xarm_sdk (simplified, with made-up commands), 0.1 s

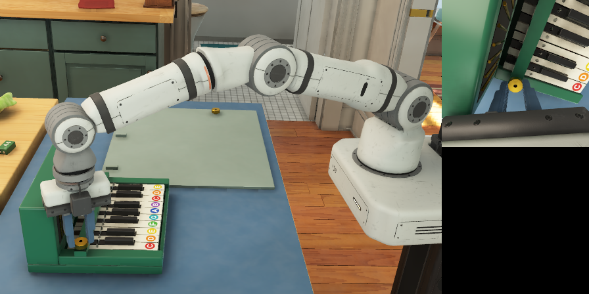R 765 248 959, 0 1 -100, -95 -32 0, 24. Camera 647 1046 1571, -15 -87 -47, -99 14 5
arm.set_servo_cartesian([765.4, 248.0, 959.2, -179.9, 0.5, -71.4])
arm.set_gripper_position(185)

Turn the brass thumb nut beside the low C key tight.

arm.set_servo_cartesian([765.7, 248.0, 958.8, -179.9, 0.5, -72.6])
arm.set_gripper_position(0)
